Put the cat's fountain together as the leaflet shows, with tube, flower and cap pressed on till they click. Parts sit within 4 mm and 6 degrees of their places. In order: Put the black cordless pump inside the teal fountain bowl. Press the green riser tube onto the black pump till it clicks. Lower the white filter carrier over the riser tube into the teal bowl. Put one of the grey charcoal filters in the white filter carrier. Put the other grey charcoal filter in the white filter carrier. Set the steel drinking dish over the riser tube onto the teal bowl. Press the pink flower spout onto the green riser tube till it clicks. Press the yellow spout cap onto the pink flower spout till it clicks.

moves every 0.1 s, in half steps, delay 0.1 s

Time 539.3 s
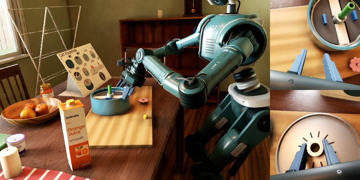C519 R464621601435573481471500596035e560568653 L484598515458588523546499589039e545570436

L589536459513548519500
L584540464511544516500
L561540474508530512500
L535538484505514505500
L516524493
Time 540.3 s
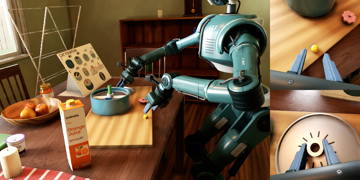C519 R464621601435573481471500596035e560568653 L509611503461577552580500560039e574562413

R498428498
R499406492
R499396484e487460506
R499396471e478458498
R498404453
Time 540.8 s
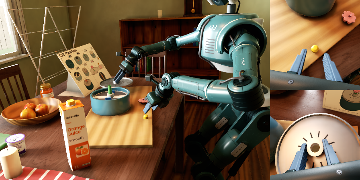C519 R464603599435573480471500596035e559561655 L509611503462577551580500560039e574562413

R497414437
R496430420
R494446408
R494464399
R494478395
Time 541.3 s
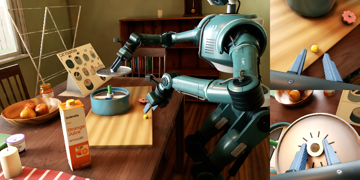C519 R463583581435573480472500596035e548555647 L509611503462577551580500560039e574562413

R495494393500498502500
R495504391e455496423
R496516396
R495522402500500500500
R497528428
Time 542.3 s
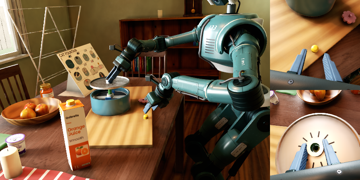C519 R461587542435573480471500596035e533557618 L509611503462577551580500560039e574562413

R498502500
R496506497
R496508497
R498508498500500502500
R500512500
R500518500
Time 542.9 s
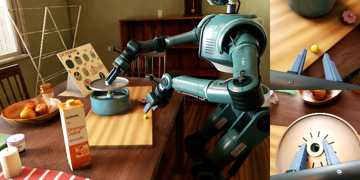C519 R460589542435573480471500596035e533558617 L509611503462577551580500560039e574562413

R500532500
R500544500
R500540500
R502526500
R502518498
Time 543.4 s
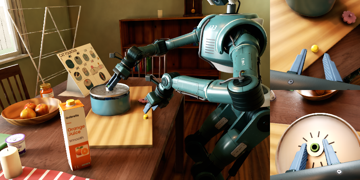C519 R460597542434573480471500596035e534562617 L509611503462577551580500560039e574562413

R500514500
R500508500
hold
hold
R500502500500500500515
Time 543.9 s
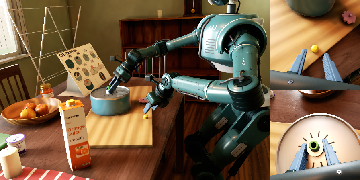C519 R460600542434572480471500596035e534563617 L509611503461577551580500560039e574562413

R500500502
hold
R502494500
R508486501500498500500
R519476507500496500477
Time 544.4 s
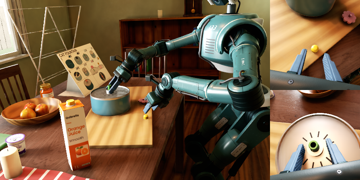C519 R460600542434573480471500596050e535563617 L509611503462577551580500560039e574562413

R544470518502488498500
R569472525502480498500
R585484534503474496500
R595500537503470496500e540494582
R599512538503468496500e546494581
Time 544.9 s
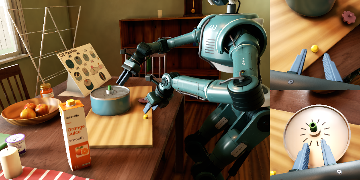C519 R476594548439574471456499590027e538561630 L509611503462577552580500560039e574562413

R601518536501468496500
R599524536501468494500 L500500500
R597530536503470494500
R588536530503472496500
R573540521501478496500
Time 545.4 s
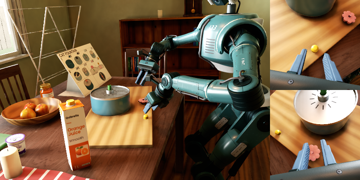C519 R501599558451576457433499575027e552561650 L509611503462577552580500560039e574562413

R545540510500486498500
R517534497
R501520494
R499508496500500498500
hold
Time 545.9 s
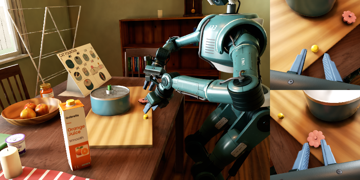C519 R509607559456577453427500569027e559564655 L509611503462577551580500560039e574562413

hold
R493512493e493500495
R484524485
R476538475
R473544471500500500489
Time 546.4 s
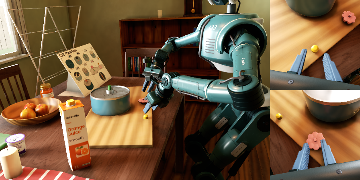C519 R507610557456577454427500569027e557565653 L509611503461577551580500560039e574562413

R476536475
R484524485
R493512493
hold
hold
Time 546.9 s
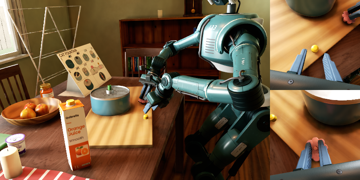C519 R502617552456577454427500569016e554570647 L509611503462577551580500560039e574562413

R500500500500500500484
hold
hold
hold
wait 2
R500480500
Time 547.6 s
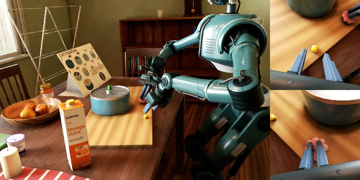C519 R502617552456577454427500569008e554570647 L509611503462577551580500560039e574562413

R498456502
R487426502
R475408502e475448502
R455400502e470440497
R439406501500498500500
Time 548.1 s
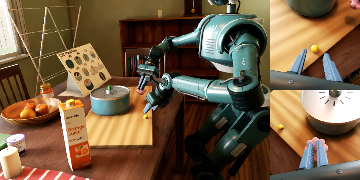C519 R499601552456577454427500569008e551563648 L509611503462577551580500560039e574562413

R423414500
R415426499
R407444496
R408462492
R427490489
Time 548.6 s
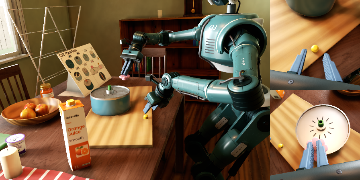C519 R477582552457577453427500568008e542552641 L509611503461577551580500560039e574562413

R451510487
R479516490
hold
R500502500
hold
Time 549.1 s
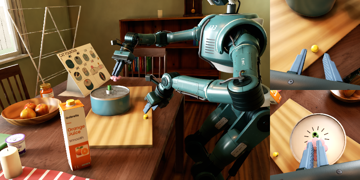C519 R469583550456577453427500568008e538551634 L509611503462577551580500560039e574562413

R498500500
R488500488
R478500476
R468504466502500500500
R462506463
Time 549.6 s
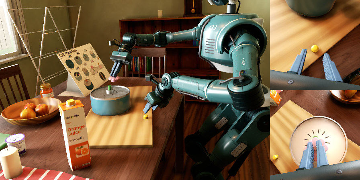C519 R465583547456577453427500568008e537551631 L509611503462577551580500560039e574562413

R471508470
R485510483
R495512495
R498516500
R500524500
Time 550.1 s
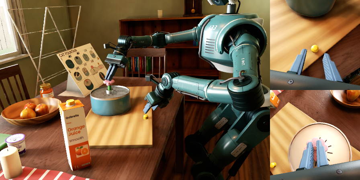C519 R460586541456577454427499568008e533552623 L509611503461577551580500560039e574562413

R500530500
R500534500
R500534502
R500538502
R500534502
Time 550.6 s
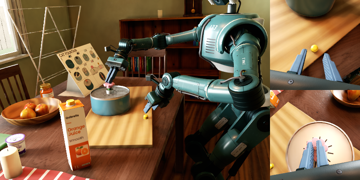C519 R460589541455575452427499568008e534554623 L510611503461577551580501560039e574562413

R500520502
R500506502
R498502500
hold
R500502500
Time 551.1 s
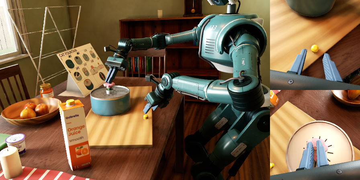C519 R460589541456577453427499568008e534554623 L509611503462577551580500560039e574562413

hold
R500502502500500500515 L498502502
L493512507
R498500500 L487524516
L483538525
R500498500 L481544529500500500489
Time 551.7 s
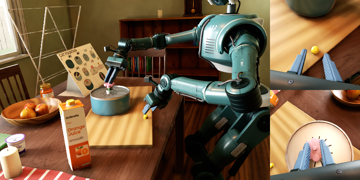C519 R460589541456577453427499568023e534554623 L508614504462577552580500560039e573565415

R504490509 L483538525
R508482522500502500540 L487524516
R516476546500504500540 L495512507
R522476569500508500540 L498504502500500500472
R523478587500512500540
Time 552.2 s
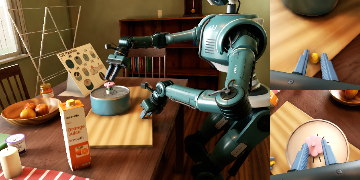C519 R462586546455577454428499569035e535552627 L504622510462577552580500560028e569572420

R524482594500512500536
R523486596500512500500e546486573
R524490594500512500500
R520492591500512498500
R516498580500510498500
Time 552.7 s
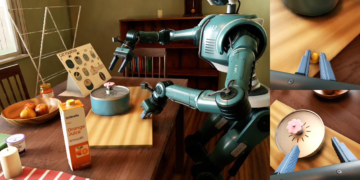C519 R468581570450576459436499577080e546550647 L504622510462577552580500560021e569572420

R507506554
R499512528
R496510511
hold
hold
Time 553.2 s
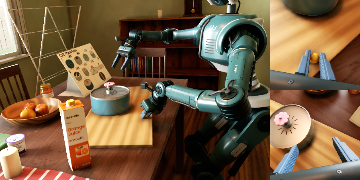C519 R470582583449577462439499579080e553550654 L504622510462577552580500560021e569572420

hold
L493482505
L484462511
L467442525
L451430538
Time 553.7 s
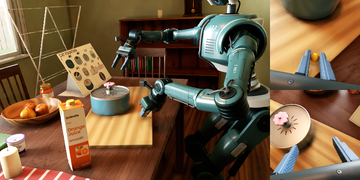C519 R470582583449577462439499579080e553550654 L503618511462577552580500560021e567572420

L439422544
L437424546e428492548
L435426547e427486554
L432428549e429482558
L430430550
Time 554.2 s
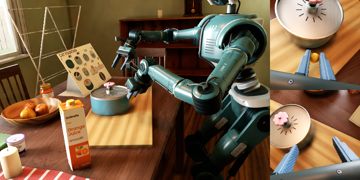C519 R470582583449577462439499579080e553550654 L488599521462577552580500559021e550571432

L430432552
L429440554
L434454553
L448480543
L466500530502498502500
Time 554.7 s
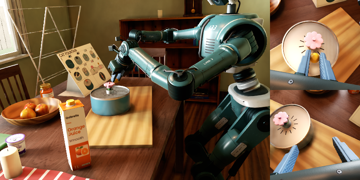C519 R470582583449577462439499579080e553550654 L470583535463577552581500559021e533565450

L483508515
hold
hold
hold
L489502514
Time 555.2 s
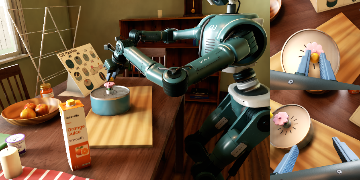C519 R470582583449577462439499579080e553550654 L465583540462576552580500560021e531564455

L479506525
L481512525
L489514514
L497516506
L498518500
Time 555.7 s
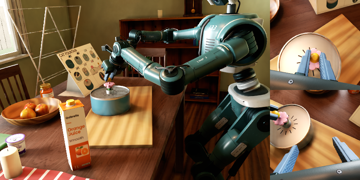C519 R470582583449577462439499579080e553550654 L462585544462576552580500560021e529565459

L500520500
L500522500
L500524500
L500532498
hold
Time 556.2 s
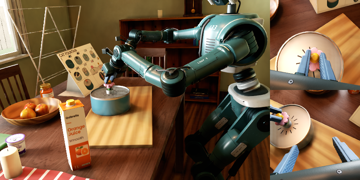C519 R470582583449577462439499579080e553550654 L462588544461575553580500560021e530566459

hold
L500518498
R498502500 L500506498
L500504500
L500504500
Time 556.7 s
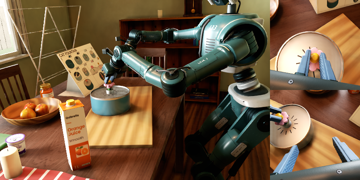C519 R470582583449577462439499579080e553550654 L462588544461575553580500560021e530566459

hold
hold
L500502500498500500515
L500500500500500500500
hold
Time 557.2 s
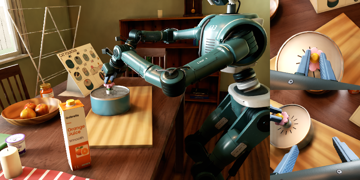C519 R470582583449577462439499579080e553550654 L462588544461576552580500560026e530566459

L500496498
L502488488
L505480474500498500540
L509476449500494500540
L511478425500490498535
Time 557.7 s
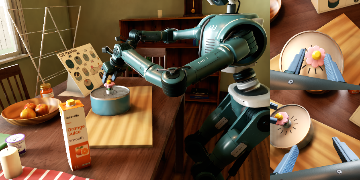C519 R470582583449577462439499579080e553550654 L462586541460576552580500560049e530565457

L511480406498486498500
L510484400498484500500
L510488398500482500500
L508492398500484498500
L505496401498486498500
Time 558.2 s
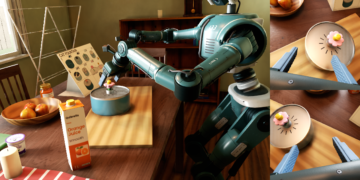C519 R470582583449577462439499579080e553550654 L465581515454576546570500571080e539564440

L503500413498488500500
L497508438500492500500
L493512468
L494512489
hold
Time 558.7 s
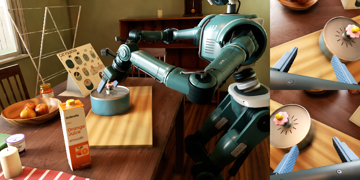C519 R470582583449577462439499579080e553550654 L465582499451576542565500576080e547562430

hold
hold
hold
hold
hold
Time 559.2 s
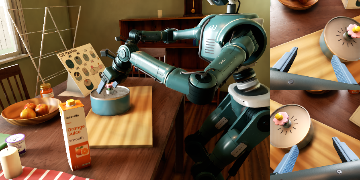C519 R470582583449577462439499579080e553550654 L465583499451577542565500576080e547562430

hold
hold
hold
